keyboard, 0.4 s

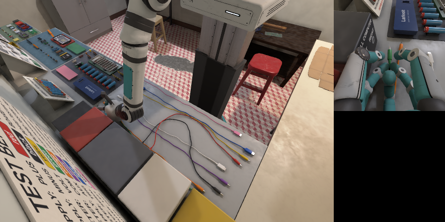R -327 633 485, -70 54 46, 69 68 25, 23, tips 0 -29 146, 28 -9 147, 6 6 147, 12 -17 93, -8 -3 146. Base. Camera 669, -2 80 60, 100 3 0

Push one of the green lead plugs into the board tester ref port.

> f15 x2
